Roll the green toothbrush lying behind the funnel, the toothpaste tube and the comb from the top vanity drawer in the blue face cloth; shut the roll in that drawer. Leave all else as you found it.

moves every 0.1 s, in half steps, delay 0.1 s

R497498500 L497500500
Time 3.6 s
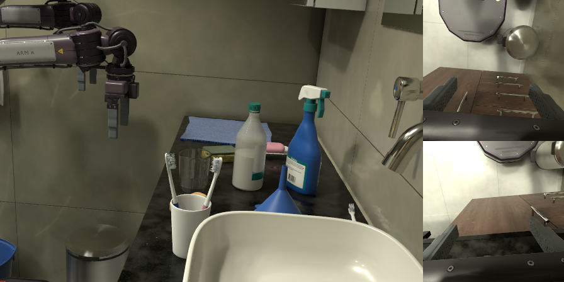C517 R448581535500600500505500600110e360538522 L408571618500600500504500600110e320523638

R497502500 L497502500
R497510500e502510499 L497510500e502512499
R499520498e503522500 L499520498e502524499
R499530498e501534502 L500530500e502536499
R498538501e501540502 L500538500e502540499
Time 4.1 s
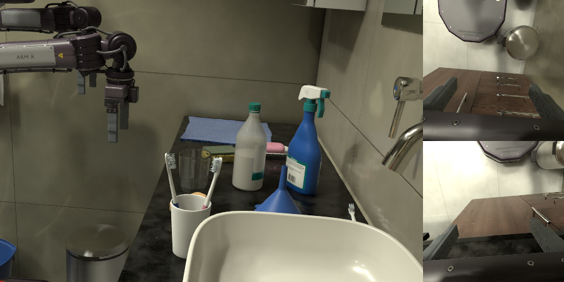C517 R448585535500600500504500600110e360540522 L408575618500600500504500600110e320526638

R498548501e499542498 L497546500e501542502
R497552500e500542497 L497550500e500540503
R497546500e500540497 L497546500e500540500
R497538500e500540500 L497540500e502540499
R500534500e501540502 L497536500e502542499
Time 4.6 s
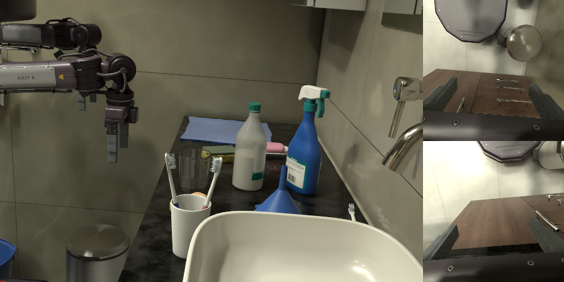C517 R448598535500600500505500600110e359551521 L408588618500600500504500600110e320537638

R500536500e501540502 L497538500e502542499
R498540501e500540500 L498540501e502542499
R497538500e500540500 L498538501e502542499
R497540500e500540500 L499540498e502542499
R499538498e501540502 L499538498e502540499
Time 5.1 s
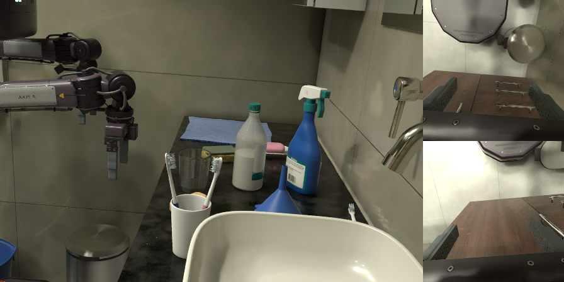C517 R448608535500600500504500600110e359562521 L408599618500600500504500600110e320548638

R499538498e501540502 L497538500e500540500
R498540501e500540500 L497540500e500542500
R498540501e500542500 L497540500e502542499
R497538500e500542500 L500538500e502542499
R499536498e500540500 L500538500e502542499
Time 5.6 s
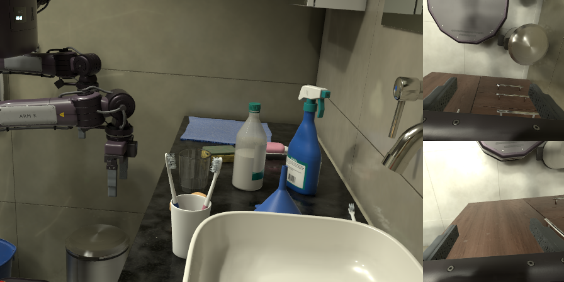C517 R448620535500600500504500600110e359573521 L408610618500600500504500600110e320559638

R499538498e500540500 L497538500e502540499
R497540500e500540500 L497540500e500540500
R498538501e501540502 L497538500e502542499
R498538501e501540502 L500538500e502542499
R500532500e501540502 L500532500e502542499
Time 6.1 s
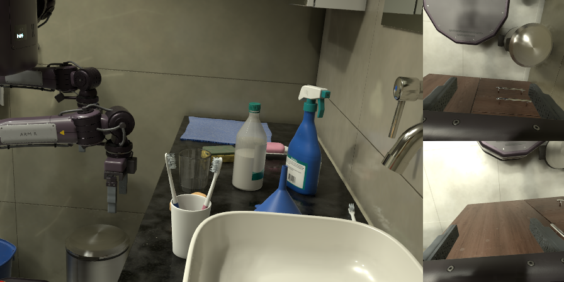C517 R448631535500600500504500600110e359585521 L408621618500600500504500600110e320570638

R499524498e502538503 L497524500e500538497
R499512498e501524502 L497512500e500524497
R497504500
hold
hold
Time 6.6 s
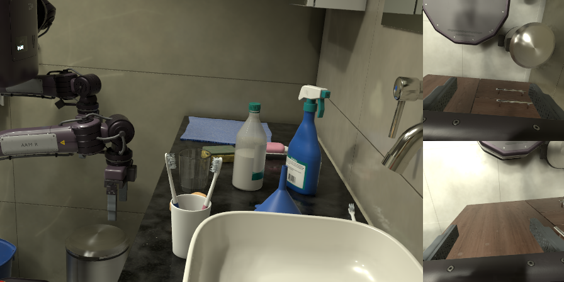C517 R448635535500600500504500600110e360592522 L408625618500600500504500600110e320578637

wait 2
R500498500
R508494501499496496500
R523484505499488491500
R541470510496480483500
R560456516494472477500
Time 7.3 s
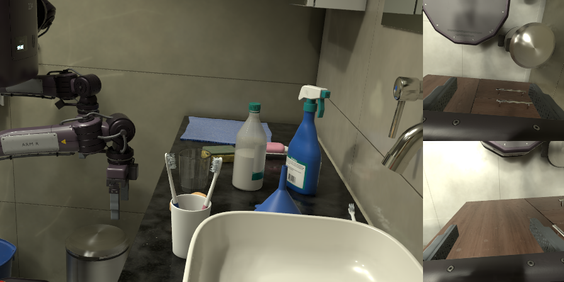C517 R450634536503600499500501600110e361592521 L408625618500600500504500600110e320577638

R575442523492462471500
R587426529489454464500
R593412537485446459500
R593398544479440456500
R500500500500500500500 B500500500
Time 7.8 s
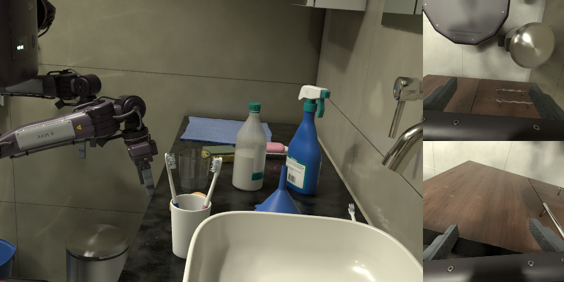C517 R466621540526596495470513594109e371591515 L408625617500600500505500600110e320578638

hold
hold
L497500500
hold
R500498500499496498460
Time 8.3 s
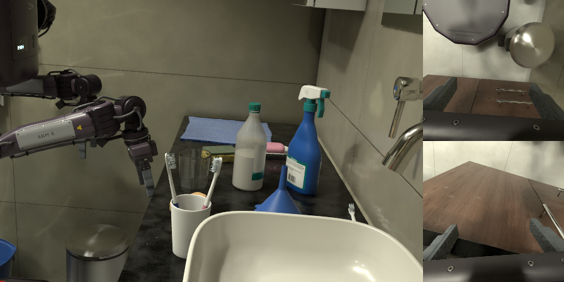C517 R466622541525597495471513595110e371591515 L408625618500600500504500600110e321577638

R494490499498498494460
R487480499498500484460
R483462500498498477460
R483444500499494471460
R490428503500492468465
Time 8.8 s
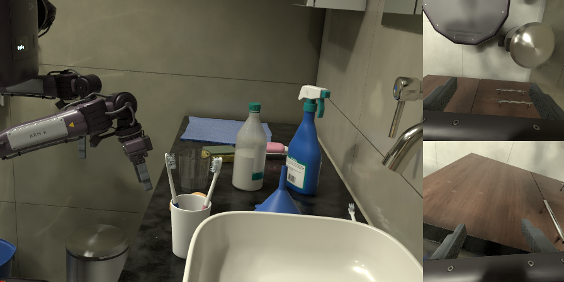C517 R464617541535594494471517594077e367591508 L408625618500600500504500600110e320577638

R500418503497490468500
R507418503496490471500
R507426503499490474500
R504452502500494483500
R500480500
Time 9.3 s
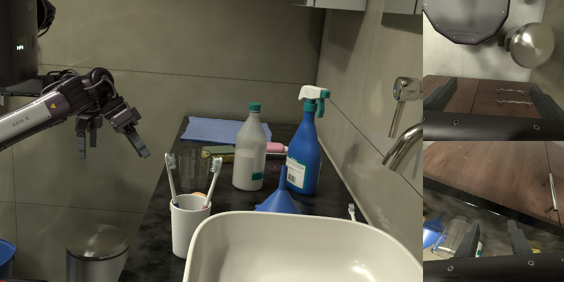C517 R464596541560580497469527591042e366587493 L408625617500600500504500600110e320577638

R498496501
hold
hold
hold
R498498501500498500500
R501496504499496498500
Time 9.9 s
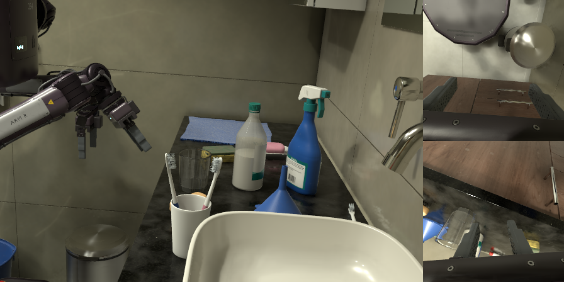C517 R465594541562578497469528591042e367587491 L408625617500600500504500600110e320577638

R506488513497490495500
R516480523493482490500
R523472535490474485500
R525464546486464480500
R527460555482456478500
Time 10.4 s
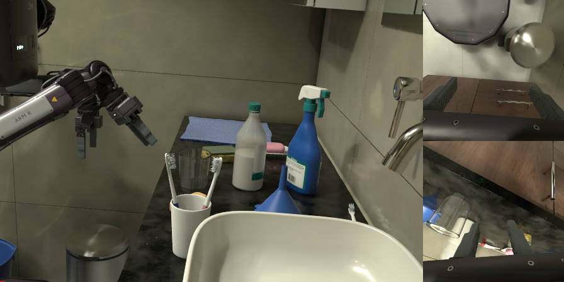C517 R468590546568574502459535584042e371586490 L408625617500600500504500600110e320577638

R525456563480450475500
R520454569476444473500
R512458572471440474500e560466477
R504466571466436473500e564456472
R497476566461432473500e561450469
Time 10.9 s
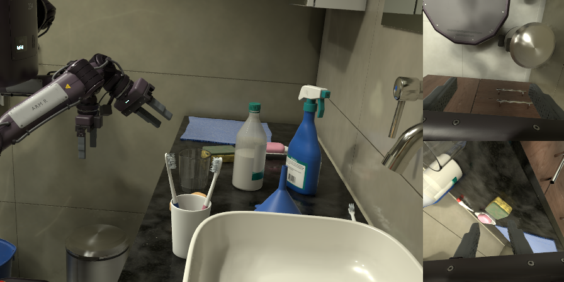C517 R474579564577560523438562548042e385578484 L408625617500600500504500600110e320577638

R488486555458432476500e560444470
R483496542456432480500e557436469
R480510524453434482500e551428469
R478520503451438486500e545424466
R477526482451442490500e537422469
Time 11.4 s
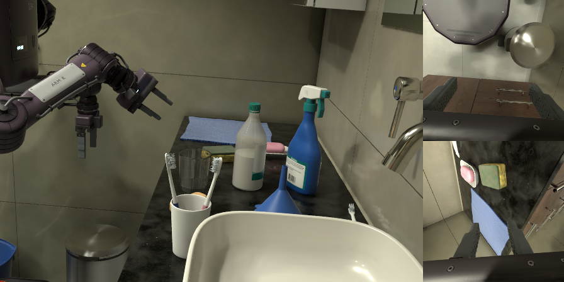C517 R472577577567558546445581478042e401562475 L408625617500600500504500600110e320577638

R479526463453446496500e530422469
R482526447454452501500e522424469
R483524434455458502500e516426474
R484520426460464506500e508432477
R484514423464470508500e504434478
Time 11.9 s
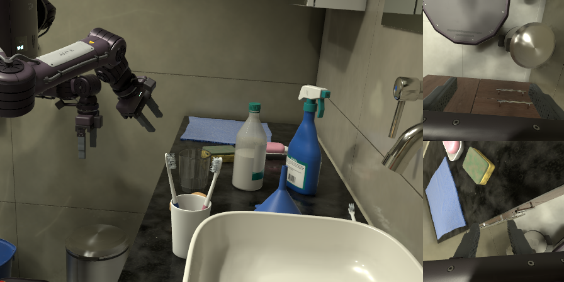C517 R467584566546577544473560424042e408541467 L408625617500600500504500600110e320577638

R484508423468476510500e501440480
R485502427474480511500e498452487
R486498436478486511500e496458488
R486496446483490510500e497466492
R489494456486492508500e498476497
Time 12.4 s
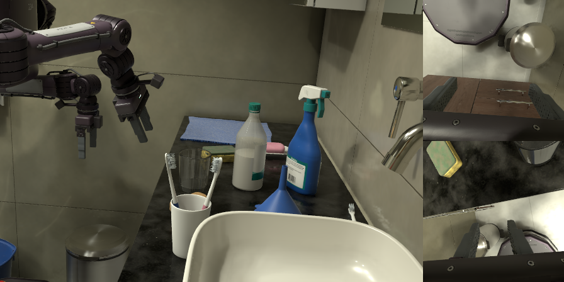C517 R463586545531591529487534407042e407526461 L408625617500600500504500600110e320578638

R490494468490494507500e498484497
R493498480493496505500e499490498
Re500494500 Le502506499
R497498500
hold
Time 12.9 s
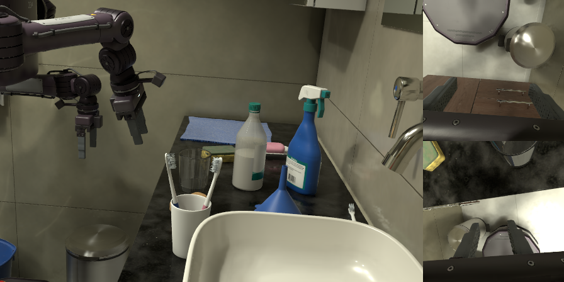C517 R462586538524594523490526404042e406522460 L408625617500600500504500600110e320577638

R498496501
hold
hold
R498498504
hold
R497498502
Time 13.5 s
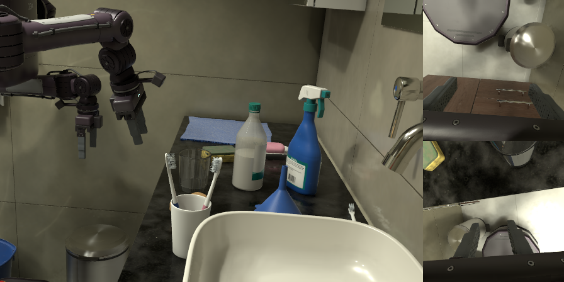C517 R462585538524594523490526404042e406522460 L408625617500600500504500600110e320577638

hold
hold
hold
B502499504
B508495514
B515491526
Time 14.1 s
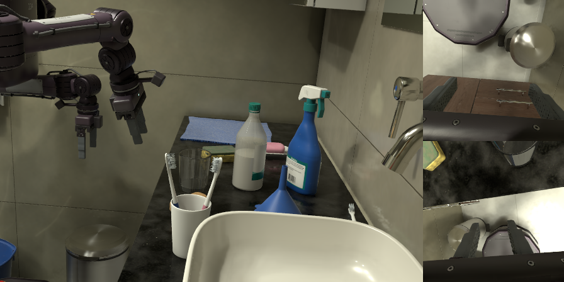C517 R462585538524594523491526404042e407522460 L408625617500600500504500600110e320577637

B522487538
B528484548
B533481557
B537479565
B540478571
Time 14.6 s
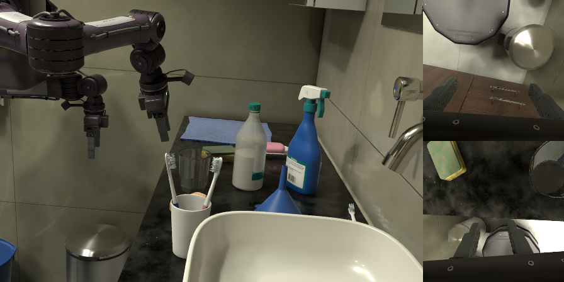C517 R479585549520594527506526404042e437522464 L413625619500600500489500599110e324578625

B543477575
B544477576
B544476576
B543477573
B540478569
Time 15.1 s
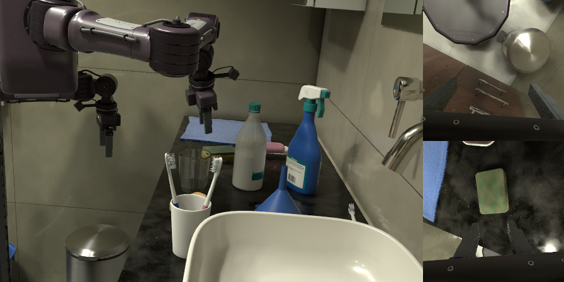C517 R504586576512594531532526409042e488522482 L422625625500600500461500592110e334577606

B536481562
B531483555
B525485545
B519488534
B512493522
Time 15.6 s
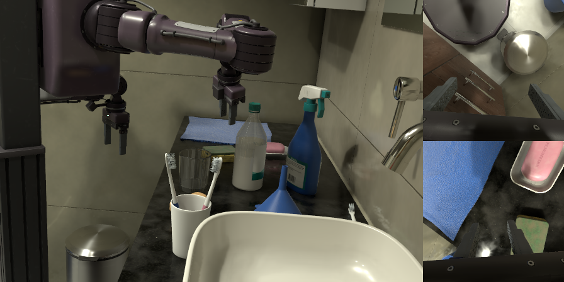C517 R519586602505594533552526419042e524522507 L428625631500600500441500581110e346577592

B505497510
hold
hold
hold
hold
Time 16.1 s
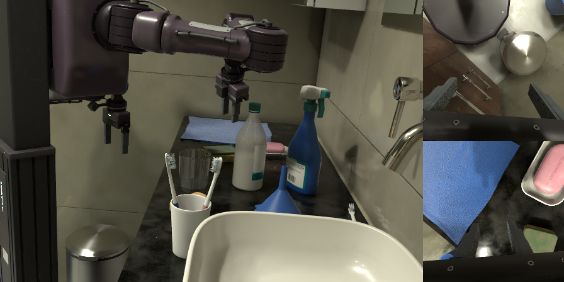C517 R520585606504594533555526421042e530522512 L428625632500600500438500579110e348577590

hold
hold
hold
L499508506502508496460
L502516513506518491460
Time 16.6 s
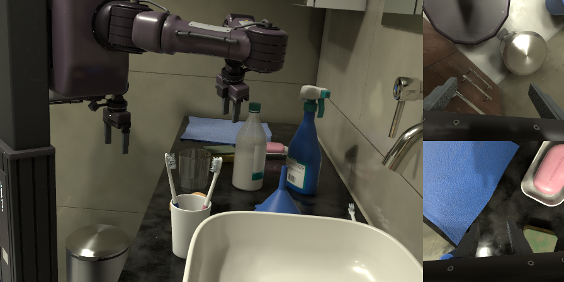C517 R520585607503594533555526421042e530522512 L428625632500600500438500579110e348577590

L512514516508526487460
L521508512510530486500
L527504510511532485460
L527504510511532485460
L526504509511532485460
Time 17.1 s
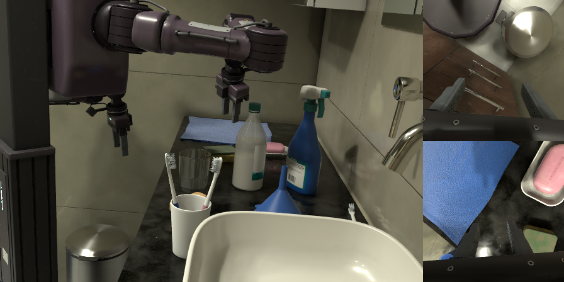C517 R520585607503594533555526421042e530522512 L433628636512599506459499591079e347576590

L526504509512532486464
L529504509514532485500
L529506509514532485500
L527506508514532485500
L529506506514532488500
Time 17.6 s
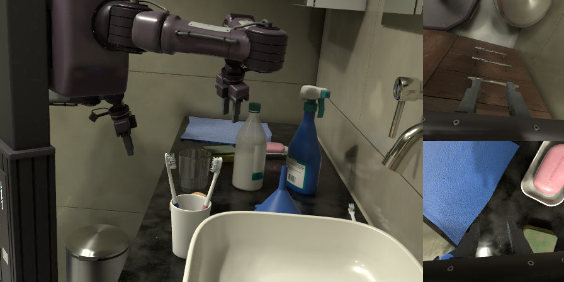C517 R520585607503594533555526421042e530522512 L441630638527595512488491599034e344576595

L529506506514532488500
L528508505515532487500
L528508505515532487500
L527508508515532487500
L527508508514532488500
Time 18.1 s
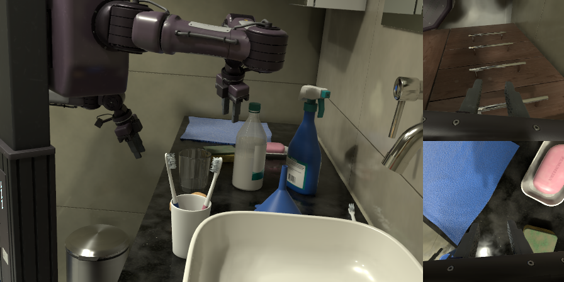C517 R520585607503594533555526421042e530522512 L449632640542590514517477596034e340575608

L527506508515532490500
L527504510515532490500
L525504514514532488500
L521500519514532488500
L518496522514532488500
